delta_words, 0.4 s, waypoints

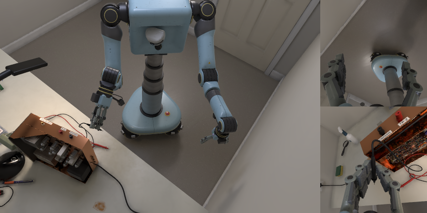R -223 897 486, -29 58 -76, -62 50 61, 9. L 358 1112 535, -2 99 12, -99 0 -13, 104. Camera 1926, 6 83 56, 100 -7 0

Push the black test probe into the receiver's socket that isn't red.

R left 41 up 49 away 4 tipnear 5 ccw 9 tipleft 25 close 9 L right 0
